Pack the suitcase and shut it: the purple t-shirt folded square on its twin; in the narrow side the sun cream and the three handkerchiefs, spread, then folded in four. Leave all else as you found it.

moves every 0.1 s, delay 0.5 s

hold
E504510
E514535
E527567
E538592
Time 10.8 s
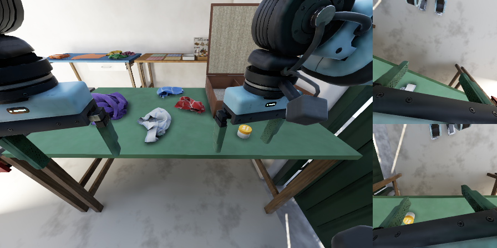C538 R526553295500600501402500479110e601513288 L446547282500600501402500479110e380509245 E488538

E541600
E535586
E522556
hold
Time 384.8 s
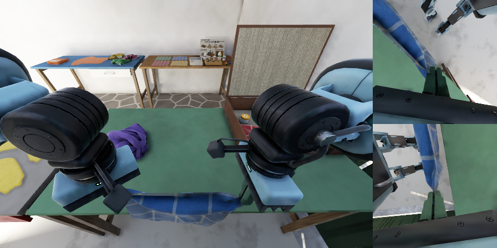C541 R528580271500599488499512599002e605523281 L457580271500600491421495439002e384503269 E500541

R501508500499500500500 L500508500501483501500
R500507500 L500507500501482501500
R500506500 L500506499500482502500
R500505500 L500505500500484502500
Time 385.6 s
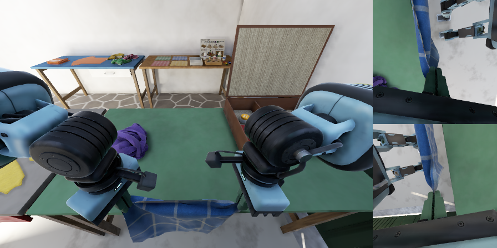C541 R528588271500599486499514599002e605529283 L458588271501600492460493409002e386505273 E500541

hold
hold
hold
hold
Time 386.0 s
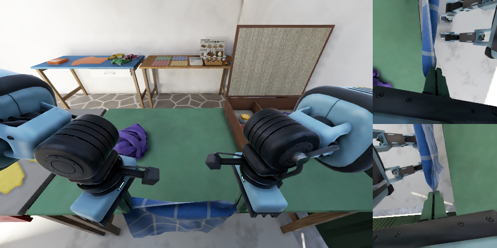C541 R528590271500599486499514599002e605529283 L458590270500600492475492403002e387505273 E500541

hold
hold
hold
hold
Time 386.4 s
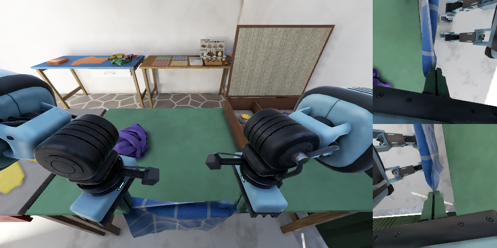C541 R528590271500599486499514599002e605529283 L458589270500600492475492404002e387505273 E500541

hold
hold
hold
hold
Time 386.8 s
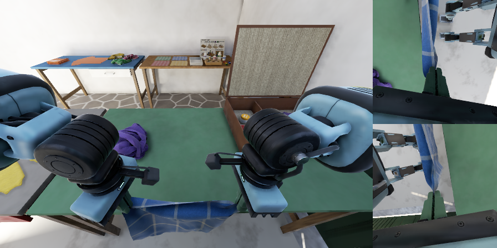C541 R528590271500599487499513599002e605529283 L458589270500600492475492404002e387505273 E500541

hold
hold
hold
hold
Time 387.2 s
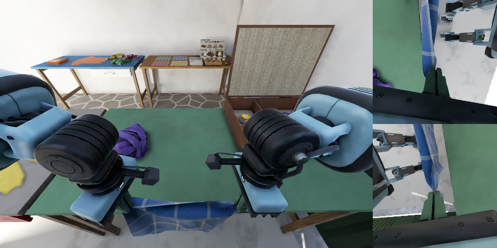C541 R528590271500599487499513599002e605529283 L458589270500600492475492404002e387505273 E500541

hold
hold
hold
hold
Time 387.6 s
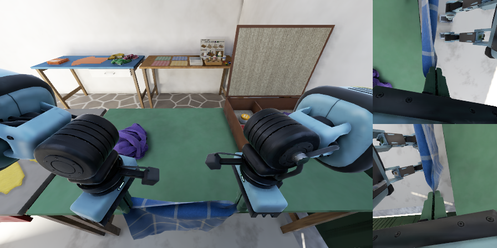C541 R528590271500599487499513599002e605529283 L458589270500600492475492404002e387505273 E500541

R500510505499500499500e500502502 L500510505499500500500
R501521511 L500521511498500500500e506511511
R501529517499500500500 L501530517e508516516
R501533520499500501500 L501533520499500500500e508519517
R501536523 L501535523498500500500e508520517
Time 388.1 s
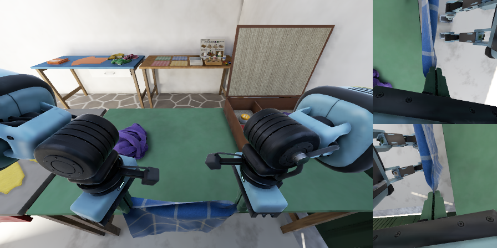C541 R528590271500599487499513599002e605529283 L458589270500600492475492404002e387505273 E500541

R501536525499500500500 L501536525
R500533526 L501533526499500500500
R500529526499500500500 L501530526499500499500
R501525526 L501525526499500499500
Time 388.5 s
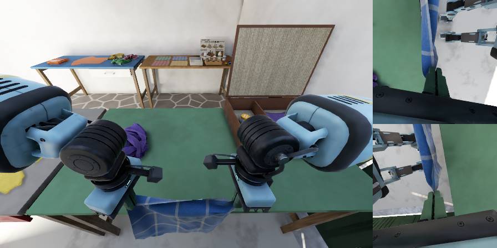C541 R529597275500599485499515599002e605533284 L458597275500599490475490404002e389509277 E500541

R501522527499500500500 L501522527499500500500
R501520529 L502520528499500500500
R501519530499500500500 L501519530
R500517531e489506506 L501517531499500500500e511513508
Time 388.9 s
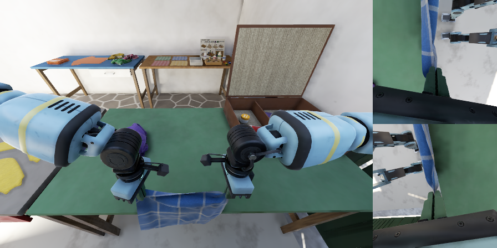C541 R529613286500599483499517599002e604543286 L458612285500599487475487404002e393519285 E500541

R500515533 L501516532
R501514534499500500500 L501514533
R501514534 L502513535500500500500
R500512537501500501500 L502512538501499500500
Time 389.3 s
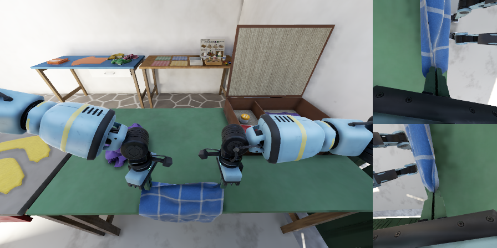C541 R530623298500598481499519598002e601549288 L458623297500599485475485404002e396528289 E500541

R500511541503500501500 L501512540503500500500
R501511543504500500500 L501511543504500500500e517514507
R500510544504500500500 L501510544504500500500e520514507
R500509542504500500500 L501509542504500500500e520515506
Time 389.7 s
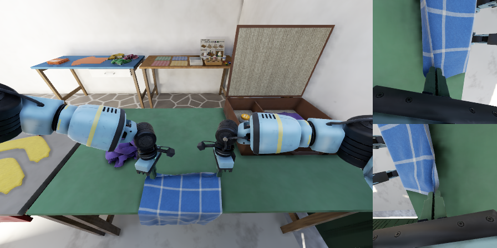C541 R530630312501598479499521598002e595553291 L458630311500599483475484405002e401534293 E500541

R500507540504500500500 L501508540505500500500e519515504
R500508537504500500500 L501508536505500500500e519516504
R500508534505500500500 L500507534504500500500e519516503
R500508532505500500500 L500507532504500500500e520516502
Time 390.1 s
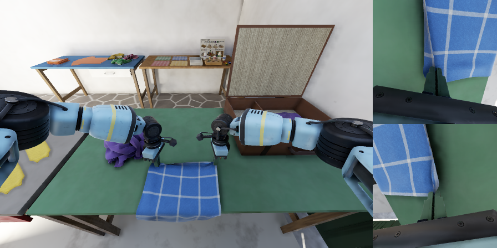C541 R530635330500598482499518598002e587556294 L459635329500599486475487404002e408542296 E500541

R499506531505500500500 L500506530505500500500e520515501
R499505524505500500500 L500504524505499500500e517512501
R500505517505500499500 L500504517504499500500
R501502510 L501501510
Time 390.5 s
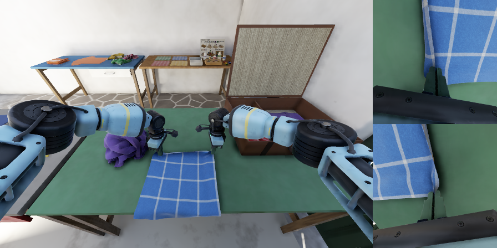C541 R530638345500599486499514599002e576560297 L459638345500600491475491404002e416549298 E500541

R500501503502500500500 L500501503
hold
hold
hold
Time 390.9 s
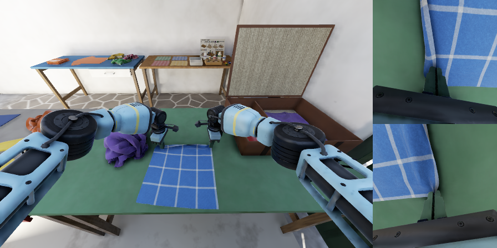C541 R530641359500600493499507600002e564564298 L459641358500600497475497403002e425556299 E500541

R500500500500500500510 L500501500500500500508
R500500500500500500507
R500501500500500500510 L500501501500500500510
R500501501 L499501502
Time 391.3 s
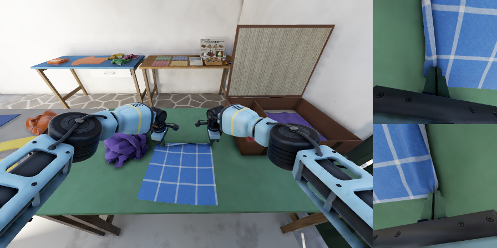C541 R530642362500600497499503600002e562564298 L459641362500600500475500403002e427557299 E500541

R499502501499500500510 L498501501500500500510
L498501502
R500501501500500500500 L498501503
R501501505502500500500 L499501506502500500500
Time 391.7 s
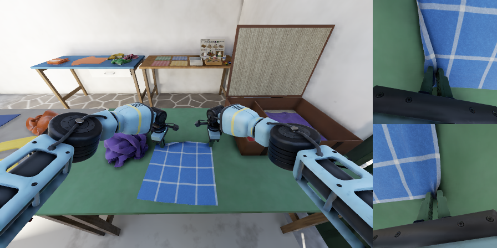C541 R530642362500600497499503600008e563564298 L459641362500600500475500403010e427557299 E500541

R500501508504500500500 L498501510504500500500
R500501511504500500500 L498501516505500500500
R501500515504500500500 L498501520505500500500
R501501517504500500500 L498501522504500500500
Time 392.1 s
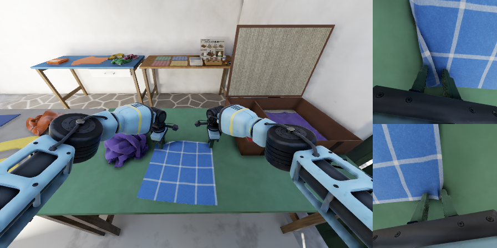C541 R530643363500600496499504600026e561565298 L458642362500600500475500403030e427558299 E500541

R500500517504500500500 L498501521504500500500
R500500513504500500500 L499501515505500500500
R500500509504500500500 L499501510505502500500
R501499505503500500500 L498500506503508501500
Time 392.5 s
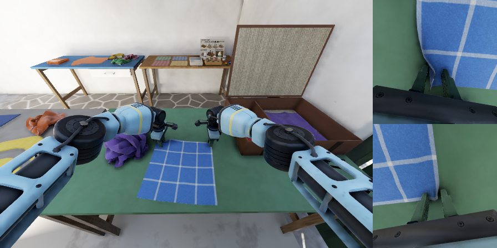C541 R530643366500600501499499600026e559565298 L457642367500600505475505403030e429560298 E500541

R500498501501500500503 L499499502502514502503
R501495499 L500497500501517502500
R499493498500500500505 L499494499500518502500
R500490497 L499491498500518503500
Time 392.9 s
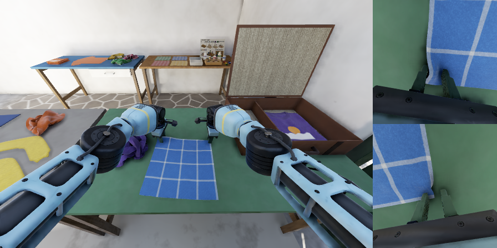C541 R530643372500600505499495600026e547568296 L456642375500599510475510404030e440566297 E500541

R500489497 L499489498501518503500
R501489496 L500489497500518502500e487484503
R500488495500500500503 L500488497500518502503
R500487496 L499488497500518502500
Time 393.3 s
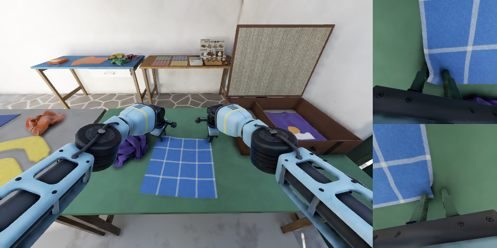C541 R530642373500600509499491600029e552566297 L456641376500599514458513410033e437564297 E500541

R500488496 L499488497500517502504
R500489495 L500490497500517502500
R500490495500500500504 L500490497500518502500
R501491496 L500491497500518503500
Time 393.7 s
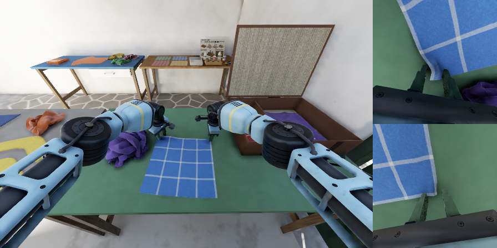C541 R530638372500600509499491600031e559563298 L456638375500599514437511423033e432559299 E500541

R500493497 L500494498500516503500
L500497499500510501500
hold
R500500500
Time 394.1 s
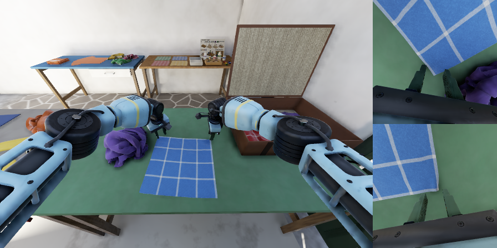C541 R530633370500600509499491600034e565558299 L456633374500599514419508442037e427554299 E500541

L500500500500500500500
L500500499500501500503
R499500498499501500500 L499500497499508501500
R499500495 L498500496498515501500
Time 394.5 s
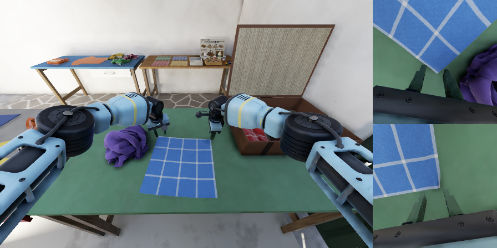C541 R530629369500600509499491600038e568556299 L456629373500599514407505464037e425552299 E500541

R499500493498501500500 L498500494498518501500e495496499
R499500492498501500503 L497500492498519501500
R498500491499501500500 L497499491498518501500
R499500490499501500500 L497500489498518501500
